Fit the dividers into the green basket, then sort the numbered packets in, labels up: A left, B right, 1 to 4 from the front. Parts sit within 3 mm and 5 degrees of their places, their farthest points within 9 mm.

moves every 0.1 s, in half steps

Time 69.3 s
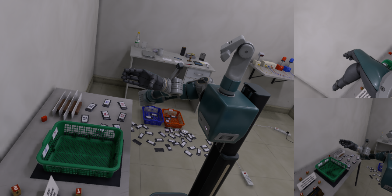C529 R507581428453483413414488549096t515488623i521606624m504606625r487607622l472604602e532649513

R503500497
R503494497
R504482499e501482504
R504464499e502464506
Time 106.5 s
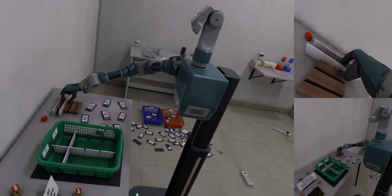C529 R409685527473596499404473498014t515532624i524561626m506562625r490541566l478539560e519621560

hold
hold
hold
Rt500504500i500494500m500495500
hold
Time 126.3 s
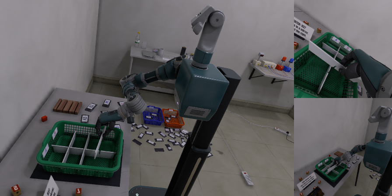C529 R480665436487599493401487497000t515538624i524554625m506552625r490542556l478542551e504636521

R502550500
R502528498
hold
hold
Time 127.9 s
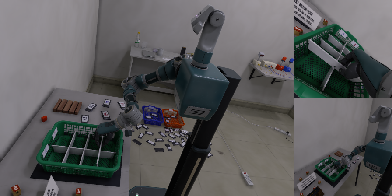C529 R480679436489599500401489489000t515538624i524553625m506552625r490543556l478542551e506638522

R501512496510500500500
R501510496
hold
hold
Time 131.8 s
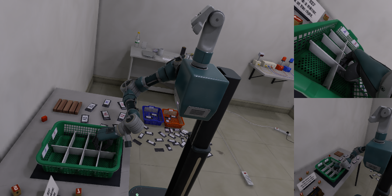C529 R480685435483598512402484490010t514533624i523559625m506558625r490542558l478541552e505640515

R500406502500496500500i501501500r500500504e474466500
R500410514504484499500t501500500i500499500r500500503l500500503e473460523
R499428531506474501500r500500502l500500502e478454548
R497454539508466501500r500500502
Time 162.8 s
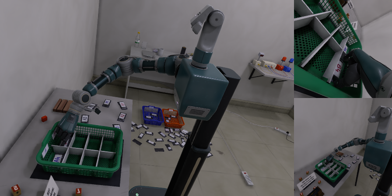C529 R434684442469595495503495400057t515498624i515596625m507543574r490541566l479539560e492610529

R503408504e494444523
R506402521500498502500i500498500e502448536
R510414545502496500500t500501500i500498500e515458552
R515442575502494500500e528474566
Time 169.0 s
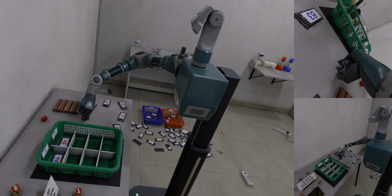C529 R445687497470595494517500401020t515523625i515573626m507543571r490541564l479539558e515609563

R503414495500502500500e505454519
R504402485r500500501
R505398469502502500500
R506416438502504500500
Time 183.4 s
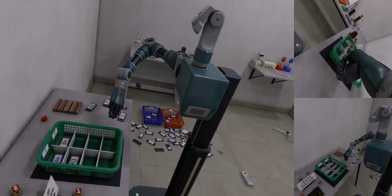C529 R484661476471595492522499402023t515520625i515573626m506543571r490541565l479540558e522589572

R420498414498514500500
R422500414498514502500
R422500414498514502500
R422502414498514502500e434506422
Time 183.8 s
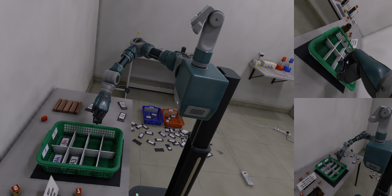C529 R469661460470595494513498401023t515520625i515573626m506543571r490541565l479540558e504590557

R425516420498514500500e442512421
R433532426498512502500e453522425
R455556449498508502500e470538442
R479576473498504502500e485546462
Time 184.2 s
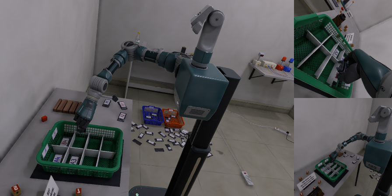C529 R453666444470595495504496400023t515520625i515573626m506543571r490541565l479540558e494593541

R495584493e496548478
R502576500e499542484
R502562500
R504548497
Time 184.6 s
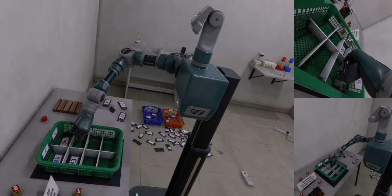C529 R452682443470595495503496400023t515520625i515573626m506543571r490541565l479540558e493602537

R504538497
R504534499
R504522499
hold
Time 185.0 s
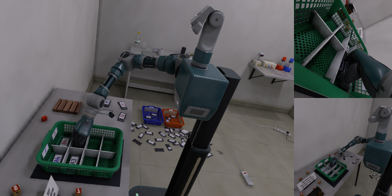C529 R452689443469595495503496400023t515520625i515573626m506543571r490541565l479540558e494606535

hold
hold
Rt500502500i500498500
Rt500501500i500499500m500500501
Rt500499500i500501500m500501500
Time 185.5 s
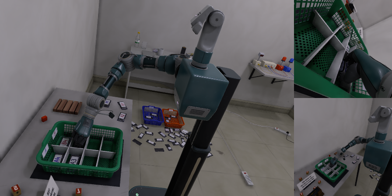C529 R452689443469595495503496400024t515519625i515574626m506543571r490541565l479540558e494606535

Rt500499500i500501500m500501500
Rt500498500i500502500m500499500
Rt500498500i500502500m500499500
Rt500495499i500506499m500500501
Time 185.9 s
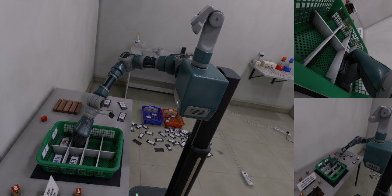C529 R452689443469595495503496400030t515515625i515578626m506543571r490541565l479540558e494606536

Rt500489499i501511499m500500502r500500501l500500501
Rt500484499i501517499
Rt500484499i501516499m500500502r500499501
Rt500489499i500511499l500499500
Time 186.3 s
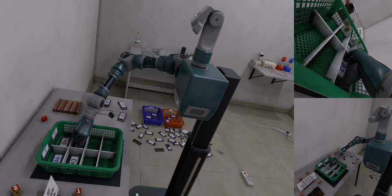C529 R452689443469595495503496400055t515498624i515595625m506543573r490541566l479540559e494606536

Rt500498500
hold
Rt500499499i500503499
hold
Rt500499500i500501500
Ri500501500
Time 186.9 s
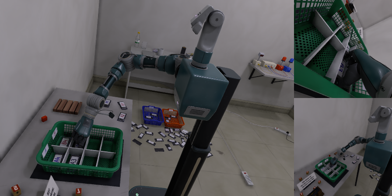C529 R452689443469595495503496400056t515499624i515597625m506543574r490540566l478539559e494606536

R502490498t500499500
R502470498i500499500
R502444498t500501500
R502418500i499499500
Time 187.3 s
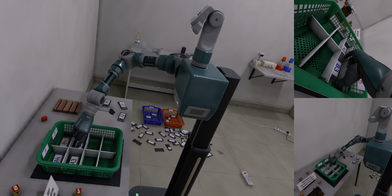C529 R452682443469595495503496400056t515499624i515596625m506543574r490540566l478539559e494603537

R505404507t500501500i500498500e502446526
R516404522500502500500t500501500e511440539
R532420545502504500500i500498500
R546452569502504500500
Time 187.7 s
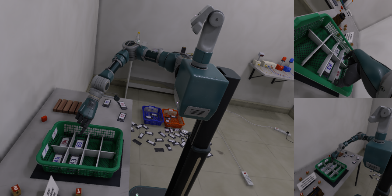C529 R455665447469595495502496400054t515500624i515594625m506543574r490540566l478539559e496592545

R555478586502506500500
R559496593502506498500
R561498593502506498500
R560500591502506500500
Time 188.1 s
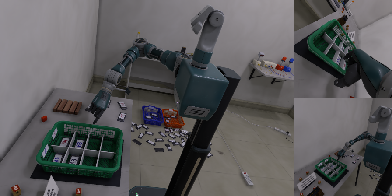C529 R468662469469595498497497400053t515500624i515593625m506543574r490540566l478539559e510590563

R560500589502506500500e588486572
R560500591
R558498591502506500500
R560498591502506500500
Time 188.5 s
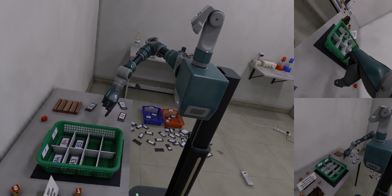C529 R479662489468595500493498400053t515500624i515593625m506543574r490540566l478539559e530588577

R560500591502506498500
R558504589502506498500
R556512588
R553532582502504500500
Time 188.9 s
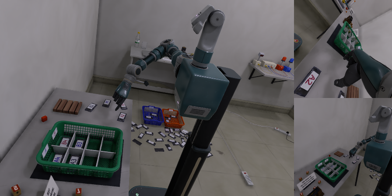C529 R491664508469595502490498401053t515500624i515593625m506543574r490540566l478539559e555588585

R547552571
R538570554502502500500
R525572538
R516560524
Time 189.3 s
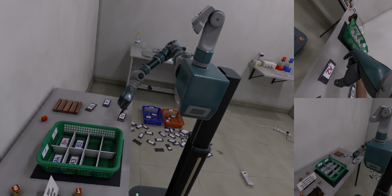C529 R498678519469595503489499401053t515500624i515593625m506543574r490540566l478539559e565588586

R510540512
R507520503
hold
hold
hold
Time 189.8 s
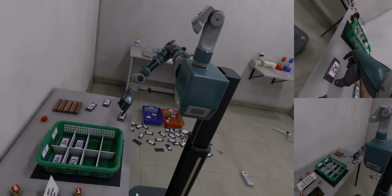C529 R499682520469595503489500401053t515500624i515593625m506543574r490540566l478539559e564588586

hold
hold
R499498496
hold
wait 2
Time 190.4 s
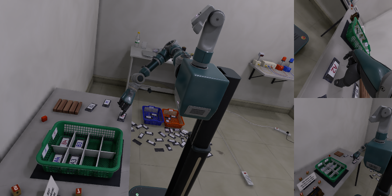C529 R498682520469595503489500401053t515500624i515593625m506543574r490540566l478539559e564588586

R504508497t500497500i500504500
R504520497t500491500i500509500
R504526499t500488499i500511499
R504526499
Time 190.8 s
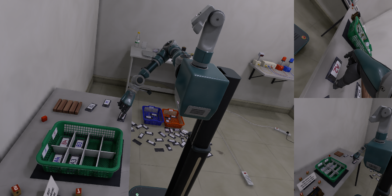C529 R499686521469595503489500401069t515490624i515604624m506543574r490540566l478539559e562589586

R504524497500502500500
R503522495
R503522495
R504520497
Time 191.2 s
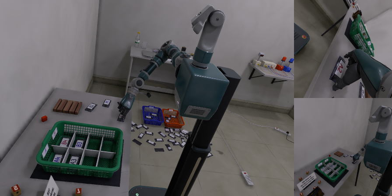C529 R499691521469595503488499401071t515488623i515604624m506543574r490540566l478539559e558590586

R504512497
hold
hold
hold
hold
hold
R501498496
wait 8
Rt500508502i500497501
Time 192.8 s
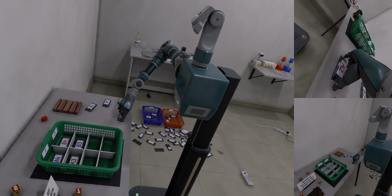C529 R499692521469595503488499401071t515488623i515604624m506543574r490540566l478539559e557590585

Rt500513501i500492501
Rt500515501i500488501
Rt500512500i500489500
R501498496t500502501i500499501
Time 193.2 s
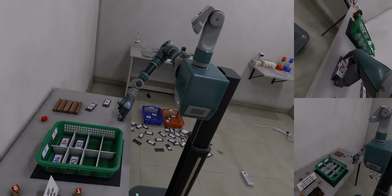C529 R499692521469595503488499401054t515500624i515594625m506543574r490540566l478539559e557590585

Rt500505502i500496502m500500498r500501498l501501499
Rm500500497l501501498
Rt501507500i501493500m500500497r500500497
R501500496m500500497r500500497l500500498
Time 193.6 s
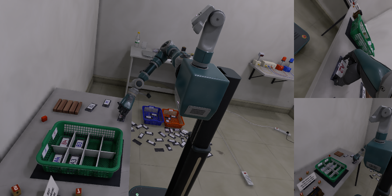C529 R499691521469595503488499401053t515501625i514594626m506543571r490541564l479540557e557590585

Rl500500498
hold
R503498495t500507501i500494501
hold
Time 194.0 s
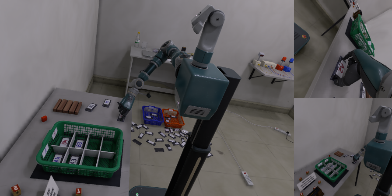C529 R499691521469595503488499401050t515502625i515592626m506543569r490541561l479540556e557590585

R501496496t500507500
R501496496
Ri501495500
hold
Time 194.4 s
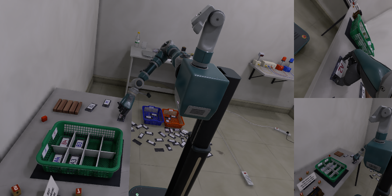C529 R499691521469595503488499401046t514506625i515589626m506543569r490541561l479540556e558590585

R501498496t501505500i501495500
Rt501507500i501493500m500501499r500501499
R503498495t501509500i501492500m500501498l500501499
Rt501510500i501490500r500501498l500501498
Rt501512499i500489499m500500498
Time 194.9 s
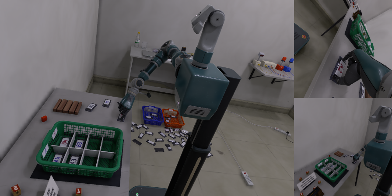C529 R499690521469595503488499401041t515509625i515586626m506544568r490542560l479541554e558590586

Rm500500498r499501498
Rt501507500i500494500m500500499r499500499
Rt501507500i501494500m500500501r500500501l500500501
hold
Rt501508500i501493500m500500502
hold
R501500496
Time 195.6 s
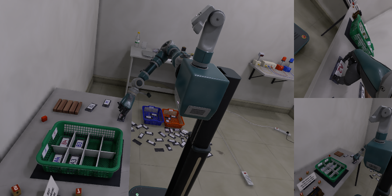C529 R499690521469595503488499401038t514511625i515583625m506544568r490542560l478541555e558590586

R501498496
hold
hold
hold
